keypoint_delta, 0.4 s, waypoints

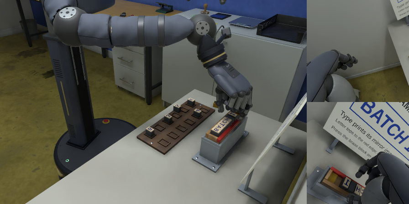R 200 371 527, 0 100 0, 75 0 -66, 22, tips 15 22 124, 15 73 125, 7 44 68, -10 41 59, -22 41 54. L 178 165 905, 0 100 0, -92 0 40, 96, tips 15 12 123, 21 -106 124, 4 -106 125, -13 -107 122, -28 -104 102. Base. Camera 481, 0 54 84, 100 0 0

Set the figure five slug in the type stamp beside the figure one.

R459492551497500502505500497t500499500i500499500m499500505r500500505l501497505 L500500500499500500499500500
